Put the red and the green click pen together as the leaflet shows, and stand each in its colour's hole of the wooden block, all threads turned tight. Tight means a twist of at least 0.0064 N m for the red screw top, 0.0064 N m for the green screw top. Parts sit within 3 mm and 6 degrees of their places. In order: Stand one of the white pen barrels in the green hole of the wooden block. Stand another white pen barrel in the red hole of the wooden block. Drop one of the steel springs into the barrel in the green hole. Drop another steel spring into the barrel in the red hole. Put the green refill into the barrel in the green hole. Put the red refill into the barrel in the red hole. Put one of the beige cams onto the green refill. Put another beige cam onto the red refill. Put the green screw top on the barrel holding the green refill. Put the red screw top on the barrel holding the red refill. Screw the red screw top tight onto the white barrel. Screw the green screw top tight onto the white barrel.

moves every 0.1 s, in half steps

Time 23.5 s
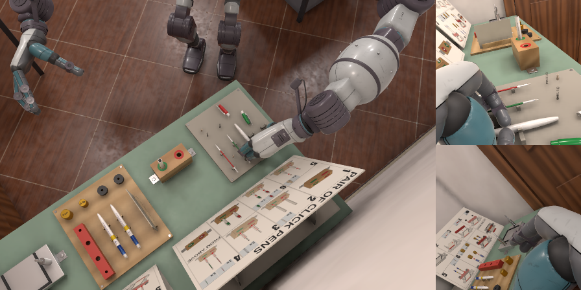C570 R398718367572526435433500426119t521486652i530630654m506630655e318705519 L526756344467592521572511568000t524455633i528430636m509446590e632718438

L496466499497500497500t500496498m500500496
L480452497486502487500m500500496
L459444495475502478500m500500496
L443442491466502470500m500500496e476464461
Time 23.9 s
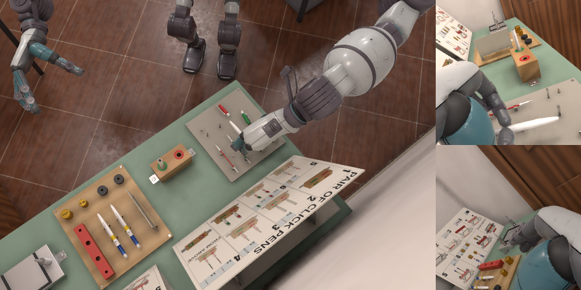C570 R399718367572526435433500426119t521486652i530630654m506630655e318705519 L522747343475596512574511566000t524455633i528430636m509447586e631714435

L435446492460504464500
L433450492456504463500m500500496
L431452491454504463500
L428454489452502462500m500500497
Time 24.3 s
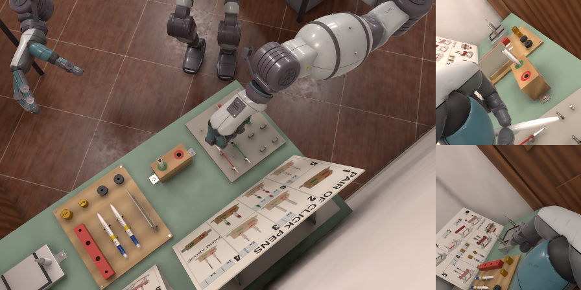C570 R398718367572526435433500426119t521486652i530630654m506630655e318705519 L507735339505597477579510560000t524455633i528430636m509447581e623708424

L426458490450502462500m500499498
L426466490448504463500e436486445
L428474489448506463500
L428480489448504465500m500498498
